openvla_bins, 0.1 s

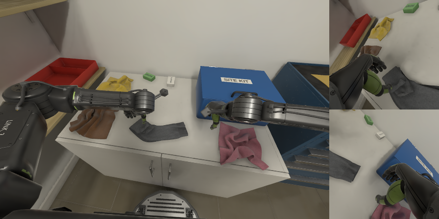R 203 49 555, 0 65 76, -6 -76 65, 54, tips 15 12 124, 21 81 125, 4 82 125, -13 82 122, -28 84 110. L -121 41 608, 1 66 75, 66 56 -50, 47, tips 15 -16 124, 21 -78 125, 4 -78 125, -12 -78 121, -28 -81 110. Base. Head 3 49. Camera 575, 0 -66 -75

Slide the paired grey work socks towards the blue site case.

128 128 128 128 128 128 145 128 128 128 128 128 128 128 128 128 128 128 128 128 128 128 124 124 128 124 128 124 146 128 129 128 128 127 128 128 127 128 128 127 128 128 127 128 128 128 128 128 128
